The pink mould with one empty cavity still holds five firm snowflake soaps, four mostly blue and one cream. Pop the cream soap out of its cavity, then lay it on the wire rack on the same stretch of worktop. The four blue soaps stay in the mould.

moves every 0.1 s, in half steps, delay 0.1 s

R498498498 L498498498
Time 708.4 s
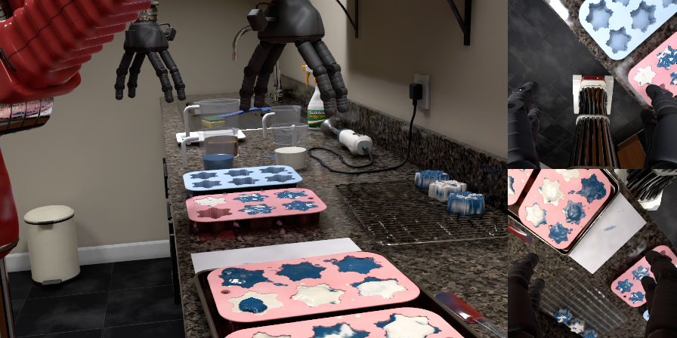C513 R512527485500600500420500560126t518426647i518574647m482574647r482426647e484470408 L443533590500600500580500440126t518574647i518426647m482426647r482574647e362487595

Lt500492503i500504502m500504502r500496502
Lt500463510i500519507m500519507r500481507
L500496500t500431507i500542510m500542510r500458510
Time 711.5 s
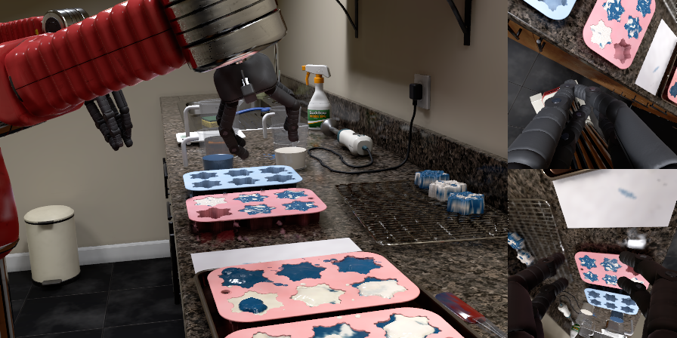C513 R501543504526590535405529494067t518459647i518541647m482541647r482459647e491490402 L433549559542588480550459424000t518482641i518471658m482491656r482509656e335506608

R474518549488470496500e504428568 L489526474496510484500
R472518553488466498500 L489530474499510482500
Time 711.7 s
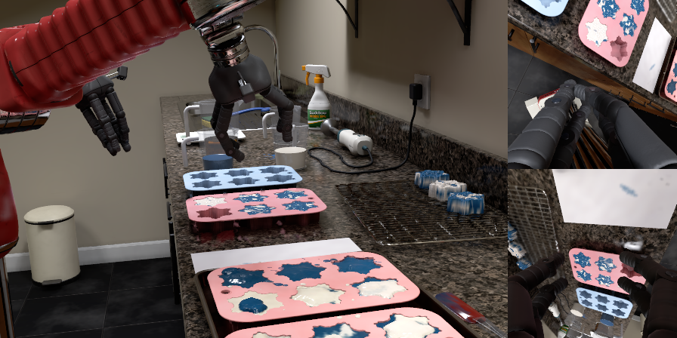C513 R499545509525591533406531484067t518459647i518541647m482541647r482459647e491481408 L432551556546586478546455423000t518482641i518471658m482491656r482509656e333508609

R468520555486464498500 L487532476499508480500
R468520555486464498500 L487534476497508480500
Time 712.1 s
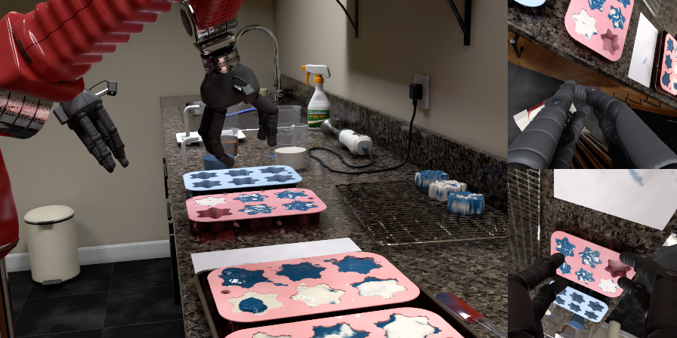C513 R493550521519594529414530458067t518459647i518541647m482541647r482459647e491469426 L430558551556578473534448422000t518482641i518471658m482491656r482509656e326517609

R472520551490464500500 L491536480499508478500
R472522549490464500500 L491538482499508480500
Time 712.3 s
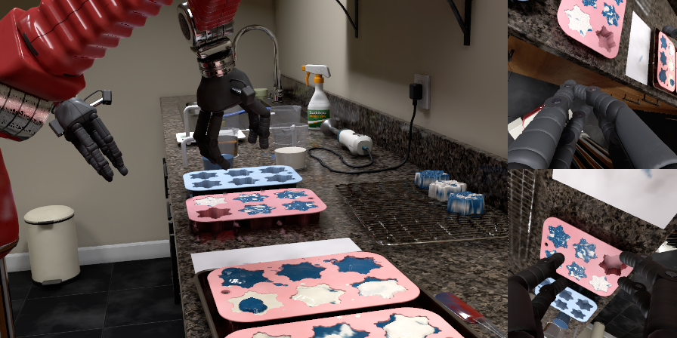C513 R490552526516595527420528446067t518459647i518541647m482541647r482459647e492466435 L429562549561573471527445421000t518482641i518471658m482491656r482509656e323521609

R473522547490464500500 L491538484499508480500
R475522545492464502500e512516558 L492538484501508480500
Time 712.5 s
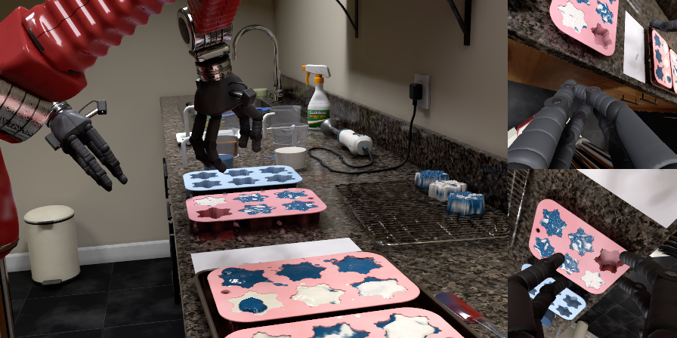C513 R486556533512596524431525432067t518459647i518541647m482541647r482459647e492465447 L428567546567567468519443420000t518482641i518471658m482491656r482509656e318529608

R477524543494464502500e520532551 L492540484501508478500t500484485
R479524539496464500500e519532545 L494542488499506480500t500485486
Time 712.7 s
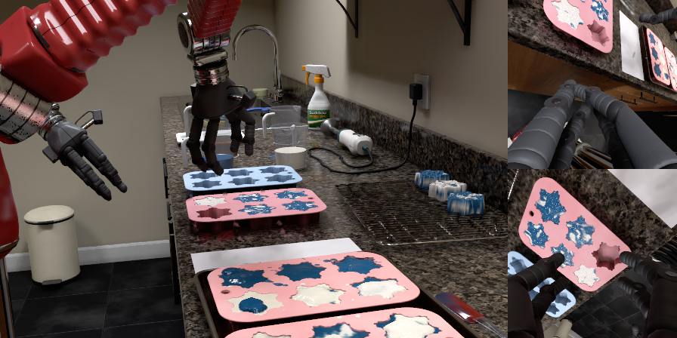C513 R484558537509597522438523425067t518459647i518541647m482541647r482459647e493466450 L427571545570563466514442420000t518482641i518471658m482491656r482509656e317531608

R479524537498462498500e511524544 L494544490499506480500t500484485
R479524533498462498500e507522542 L494544492501506478500t500482483
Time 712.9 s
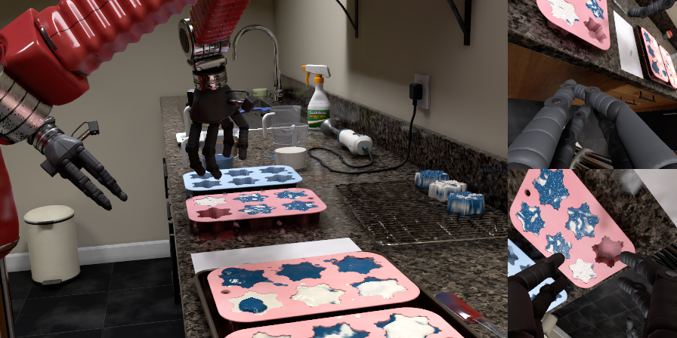C513 R481561541506597522449522417067t518459647i518541647m482541647r482459647e495470455 L427575544573558464508441420000t518482641i518471658m482491656r482509656e313536606

R483524529498464498500e505520536 L494544492501506478500t500484485i500513499
R485524526500464498500e505520532 L496546492501506478500i500508500
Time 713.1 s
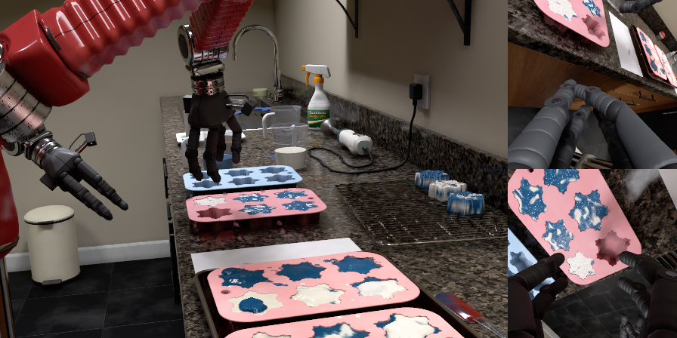C513 R479563545504598521461521410067t518459647i518541647m482541647r482459647e496472460 L427580543577552463501440420000t518482641i518471658m482491656r482509656e310542605

R487522524502462496500 L498544494501504478500i500513499
R489520520504464496500 L498540496501504480500i500508500
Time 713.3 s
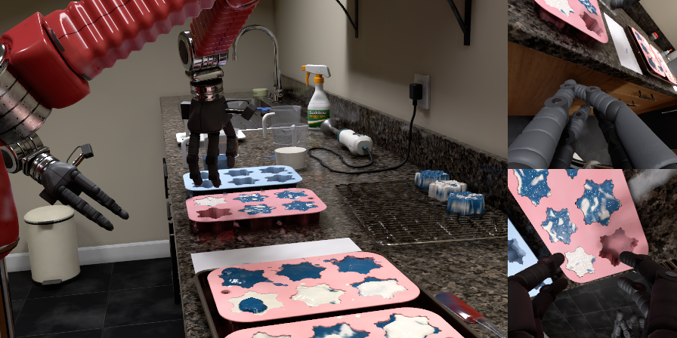C513 R478566548502598521474521406067t518459647i518541647m482541647r482459647e496474464 L426585542580546461495441420000t518482641i518471658m482491656r482509656e307546603

R492522514504464496500 L496540496500504484500
R494518510504466496500 L498534498502502486500
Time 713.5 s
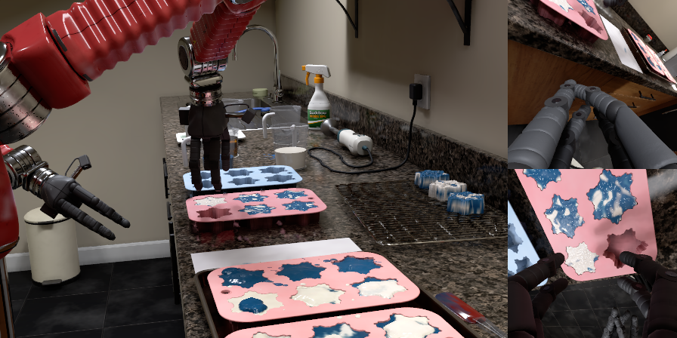C513 R476569551500598522487522403067t518459647i518541647m482541647r482459647e497476466 L426589541583539460489441420000t518482641i518471658m482491656r482509656e305551600

R496514506502470496500 L500530498502502486500i500513499
R496508502502476498500 L500524498500502488500t500483484i500508500
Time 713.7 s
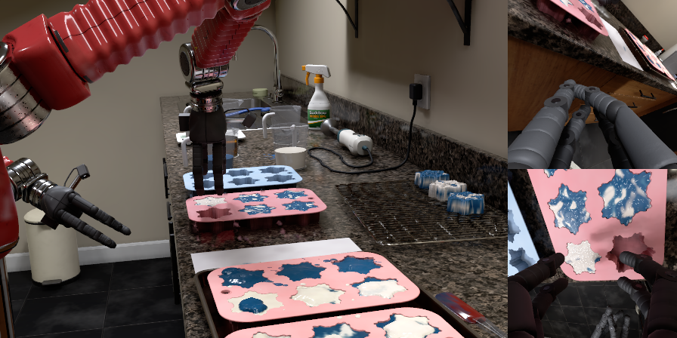C513 R476572552498597523503523403067t518459647i518541647m482541647r482459647e498478468 L426594541584535459484443419000t518481641i518470658m482491656r482509656e303555598

R498506500502482498500 L500518500500500492500t500484485i500513499
R500502498502490498500 L500512498500500494500i500508500
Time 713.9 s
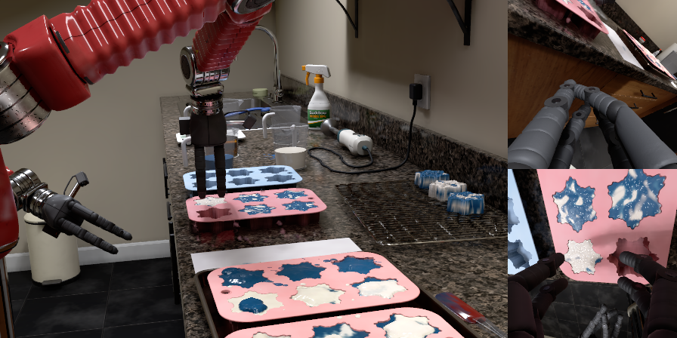C513 R475573552497597524511524404067t518459647i518541647m482541647r482459647e498479467 L426596541586531458481444420000t518481641i518470658m482491656r482509656e303557597

R500500498500496500500 Lt500486487i500513499
hold
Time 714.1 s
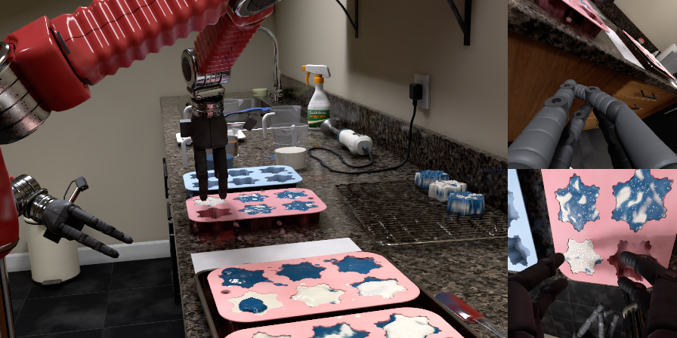C513 R475573552497597524514524404067t518459647i518541647m482541647r482459647e498480467 L427598541586529458480444419000t518482641i518471658m482491656r482509656e303558596

Li500508500
Li500508500
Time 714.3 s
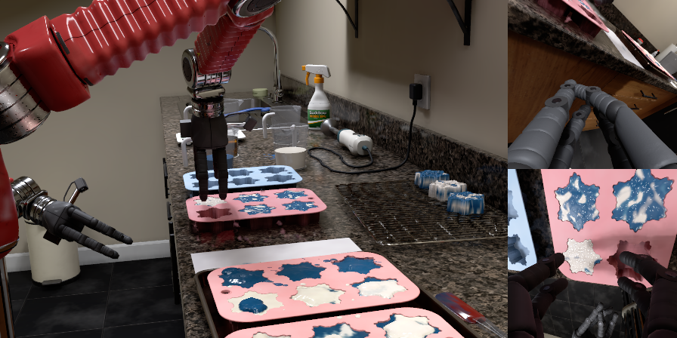C513 R475573552496597524514524404067t518459647i518541647m482541647r482459647e498480467 L427598541586529458480444419000t518482642i518471658m482491656r482509656e303558596

hold
R498496498 L498496500i500513499
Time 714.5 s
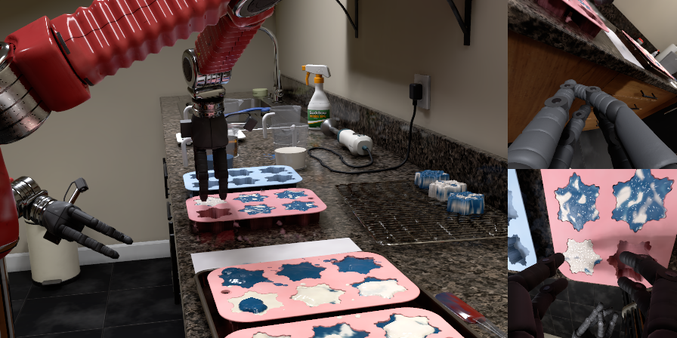C513 R475573552496597524514524404067t518459647i518541647m482541647r482459647e498480467 L427598541586529458480444419000t518481641i518471658m482491656r482509656e303558596

R498494498 L498494500i500513499
hold
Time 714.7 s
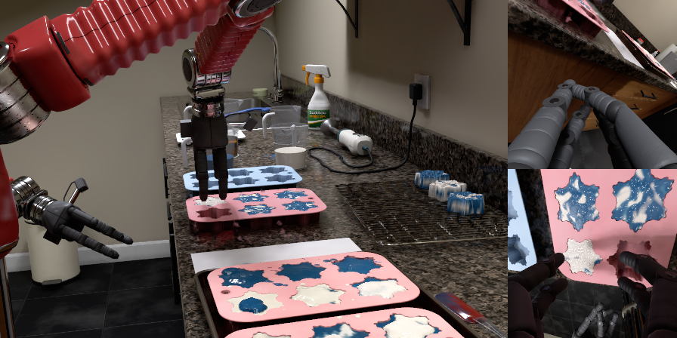C513 R475573552496597524514524404067t518459647i518541647m482541647r482459647e498480467 L427598541586529459480444419000t518481640i518470658m482491656r482509656e303558596

hold
hold
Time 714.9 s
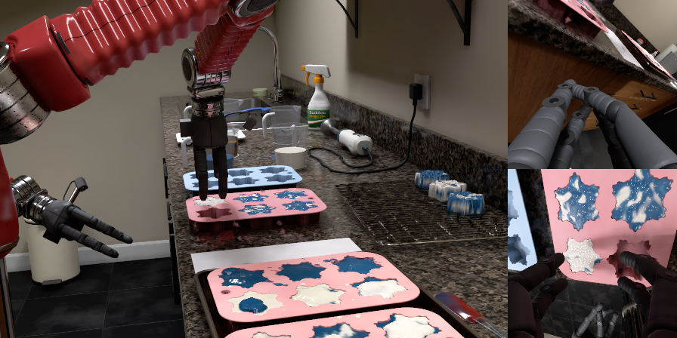C513 R475573552496597524514524404067t518459647i518541647m482541647r482459647e498479467 L426597541586529459480444419000t518480640i518471658m482491656r482509656e303558596

R500494500 L500496498t500486486
Re502508496 Lt500487487e498510500
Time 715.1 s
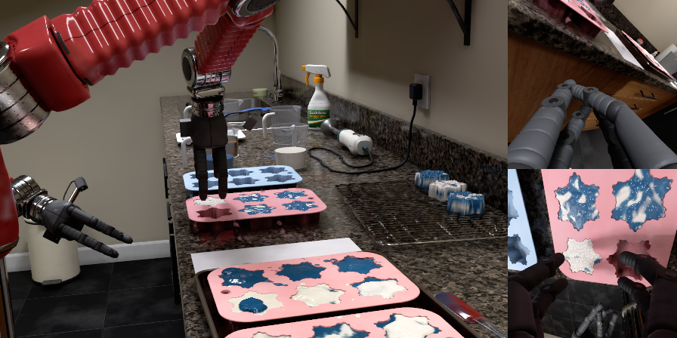C513 R475573552496597524514524404067t518459647i518541647m482541647r482459647e498479467 L426597541586529459480444419000t518480640i518471658m482491656r482509656e303558596

Re502516492 Lt500487488e496518502
Re500520490 Le496524506
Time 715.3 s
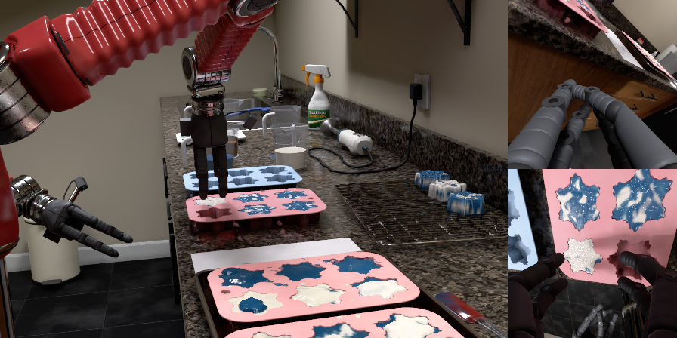C513 R475573552496597524514524404067t518459647i518541647m482541647r482459647e499481466 L426597541586529458480444419000t518480640i518471658m482491656r482509656e302559596

R498496498e498520490 L500494500t500487489e496524508
Re500524488 Li500512499e498528508
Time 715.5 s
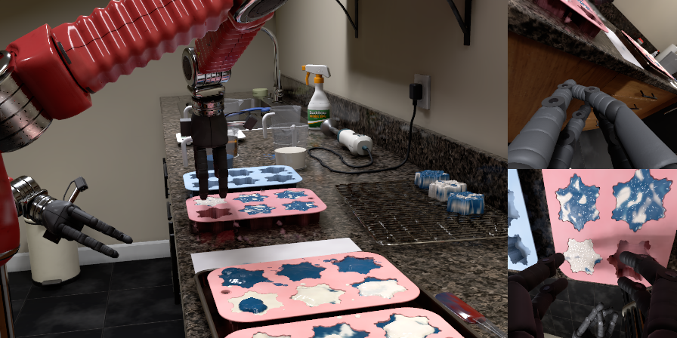C513 R476573552496597524514524404067t518459647i518541647m482541647r482459647e498483465 L426597541586530459480444419000t518480640i518471658m482491656r482509656e302562597

Re500524490 Le498528508
Re500524490 L500498500e498528508
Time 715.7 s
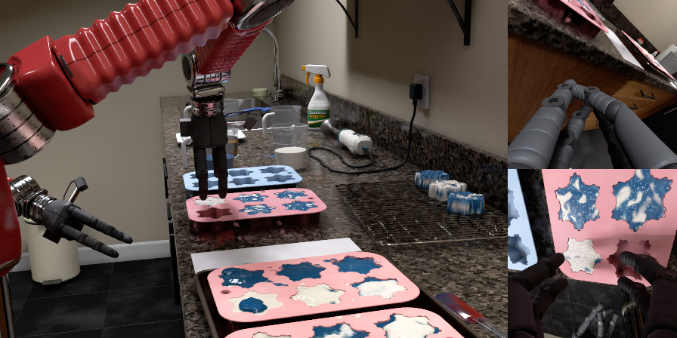C513 R475573552496597524514524404067t518459647i518541647m482541647r482459647e498485465 L426597541586529459480444419000t518480640i518471658m482491656r482509656e302564598

Re500522492 Lt500485485i500509500e500524508
R500498500e500518494 Lt500487488i500513499e500518506
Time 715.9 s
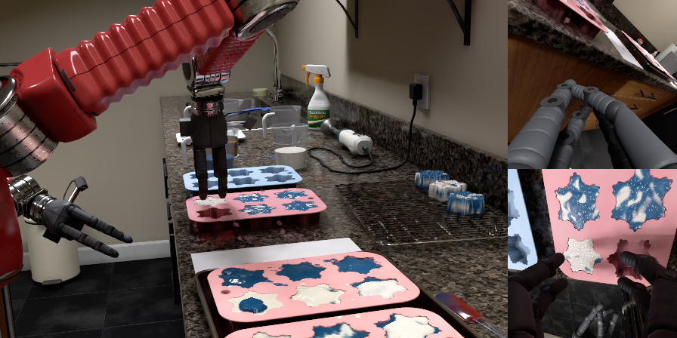C513 R475573552496597524514524404067t518459647i518541647m482541647r482459647e498488463 L427597541586530459480444419000t518480640i518470658m482491656r482509656e302568599

Re500512498 L498498498t500488489i500509500
Lt500487489i500514499
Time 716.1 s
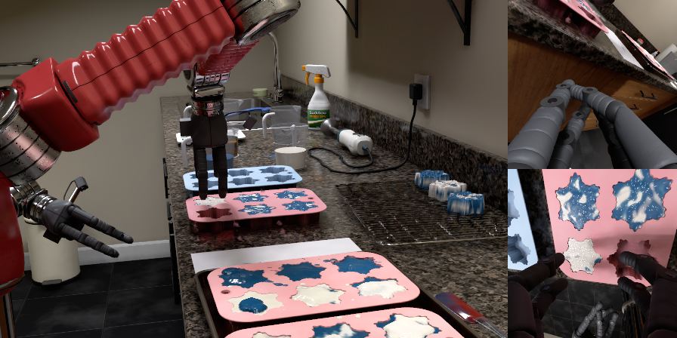C513 R475573552496597524514524404067t518459647i518541647m482541647r482459647e498489463 L426597541586530459480444419000t518479639i518469658m482491656r482509656e302569599

Lt500488489
Lt500489490
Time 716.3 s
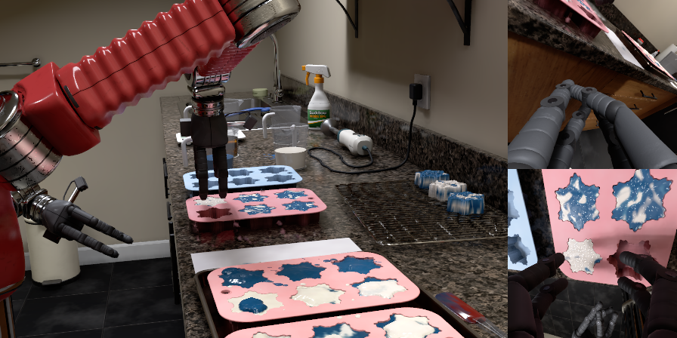C513 R475573552496597524514524404067t518459647i518541647m482541647r482459647e498490463 L426597541586529459480444419000t518479639i518468658m482491656r482509656e301569599

Lt500488489i500510500
Lt500490491i500513499
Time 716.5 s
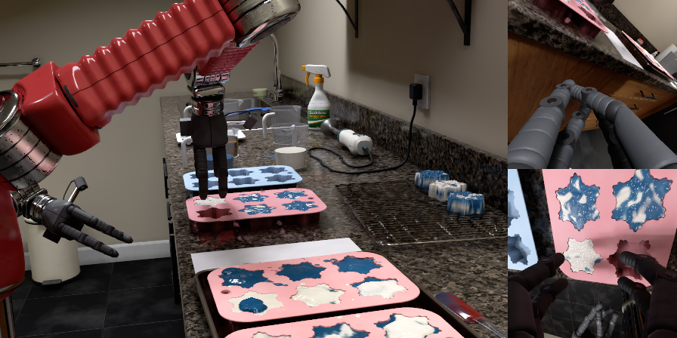C513 R475573552496597524514524404067t518459647i518541647m482541647r482459647e498490463 L426597541586529459480444419000t518479640i518469658m482491656r482509656e301569599

R498500498 Lt500488490i500510499
R498512498 L502502498500500494500t500490492i500514498
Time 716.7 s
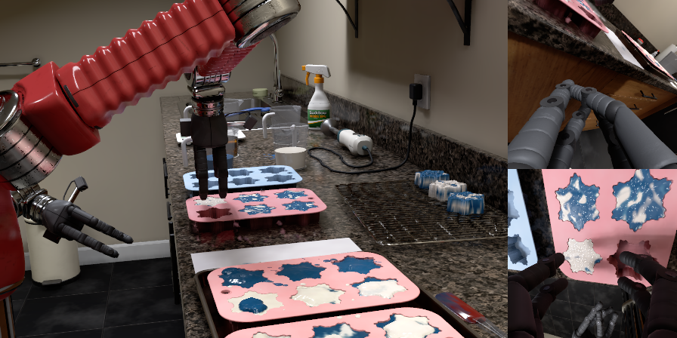C513 R475573552496597524514524404067t518459647i518541647m482541647r482459647e498490463 L426597541586529459480444419000t518479640i518468658m482491656r482509656e301569599

R498526498 L504504498502498488500t500489491
R500538498 L506508498503498482500t500489490e485544472
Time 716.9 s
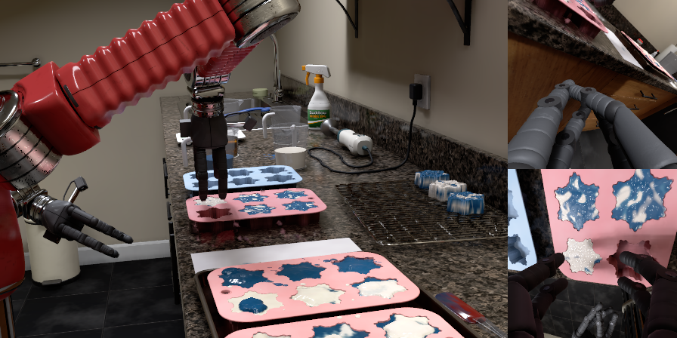C513 R475574552496597524514524404067t518459647i518541647m482541647r482459647e498490463 L427597541587528458479445419000t518478639i518469658m482491656r482509656e301570599

R498540498 L506510498503498478500i500513499e483550465
R498534498 L508512500503496472500t500491492i500514499
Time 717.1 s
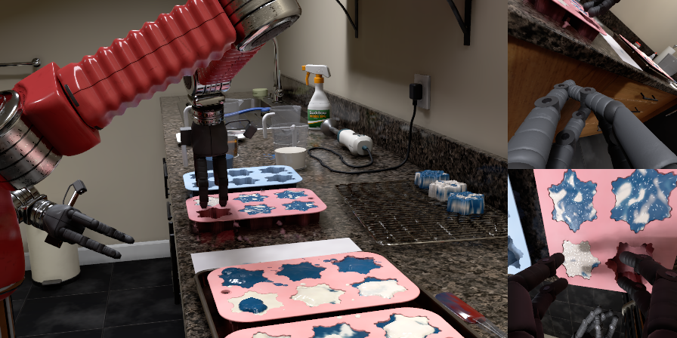C513 R475579552496597524514524404067t518459647i518541647m482541647r482459647e499492465 L428599541589521459476447419000t518477639i518470657m482491656r482509656e299577594

R498522498 L510512500503496470500
R488510494 L512514498503496468500t500491491i500514499
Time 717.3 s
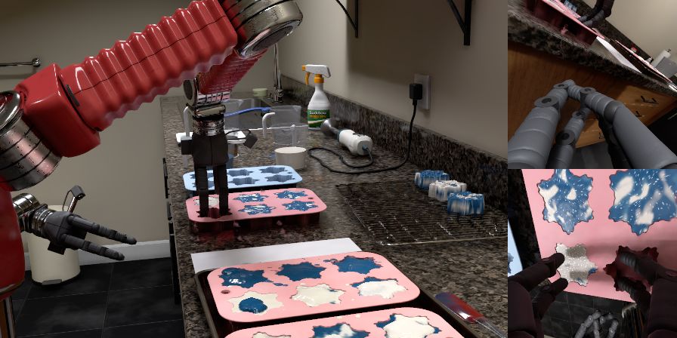C513 R475582552496597524514524404067t518459647i518541647m482541647r482459647e499493466 L428599541591515461473450418000t518477639i518469657m482491656r482509656e298579592

R474502491 L514512498503496468500t500489490e511536474
R460498487 L514512498503496468500t500490491i500513500e519528483
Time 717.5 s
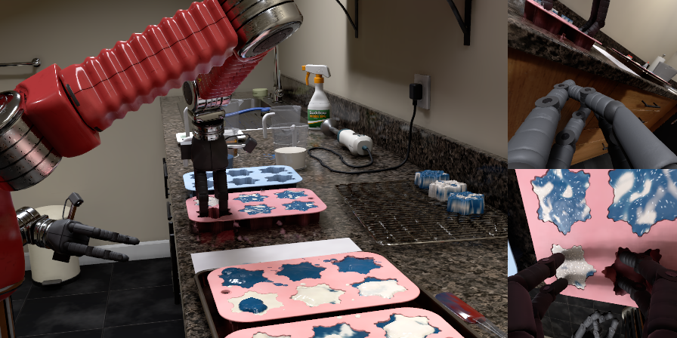C513 R474584552496597524514524404067t518459647i518541647m482541647r482459647e499493466 L430601541592505462468454417000t518477639i518469657m482491656r482509656e299584589

R451498482 L514512500505494466500t500489490e524526485
R445498478m500502500 L516510498503494466500e529530483
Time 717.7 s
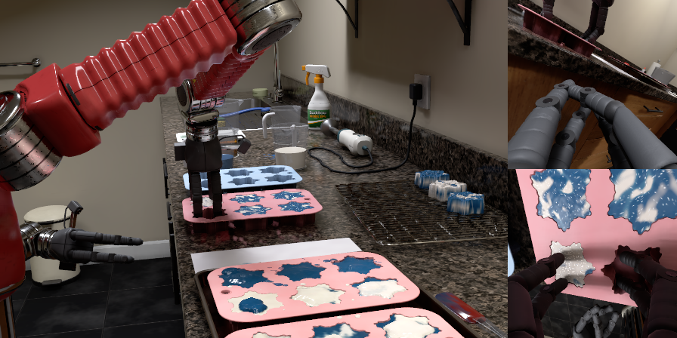C513 R470584550496597524514524404067t518459647i518541647m482540647r482459647e498491467 L432602542593491464463461416000t518478639i518467658m482491656r482509656e302588587

R443498478e492490510 L516508498503496468500i500516499e536528485
R441498478m500503500e498500510 L518508499503496468500t500490492i500516498e542524489
